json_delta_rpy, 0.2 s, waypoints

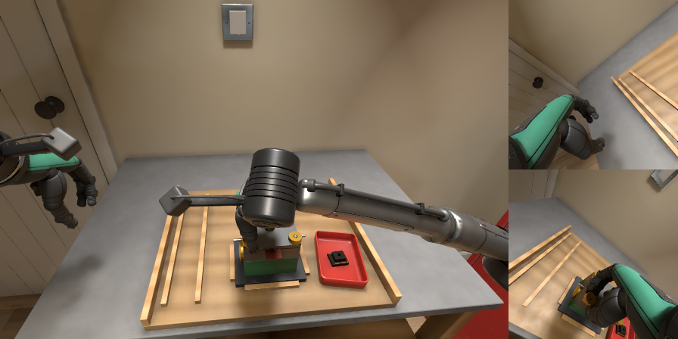R 446 -28 132, 0 0 -100, 100 1 0, 25, tips 10 26 124, 24 66 125, 5 66 125, -10 41 58, -22 41 52. L 482 256 186, 0 0 -100, -100 -1 0, 35, tips 15 -22 125, 24 -72 126, 7 -72 126, -10 -41 66, -21 -39 59. Base. Camera 152 -8 484, 82 -8 -57, -9 -100 1

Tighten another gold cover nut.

{"right": {"position": {"x": 0.1, "y": -0.2, "z": -0.3}, "grip": 0.33, "thumb": {"thumb_x": 3.1, "thumb_y": -3.6, "thumb_z": 0.0}, "index": {"index_x": 0.0, "index_y": 3.2, "index_z": 0.0}, "middle": {"middle_x": 0.5, "middle_y": 3.6, "middle_z": 0.0}, "ring": {"ring_x": 0.0, "ring_y": -0.8, "ring_z": 4.6}, "little": {"little_x": 0.1, "little_y": -0.6, "little_z": 3.5}}, "left": {"position": {"x": 0.0, "y": 0.1, "z": 0.0}, "grip": 0.37, "thumb": {"thumb_x": 0.1, "thumb_y": -0.5, "thumb_z": 0.0}, "index": {"index_x": 0.0, "index_y": 0.1, "index_z": 0.0}, "middle": {"middle_x": 0.0, "middle_y": 0.1, "middle_z": 0.0}, "ring": {"ring_x": 0.0, "ring_y": 0.0, "ring_z": 0.1}, "little": {"little_x": 0.0, "little_y": -0.1, "little_z": -0.5}}, "base": {"forward": -0.1, "left": -0.1, "turn_left": 0.0}}
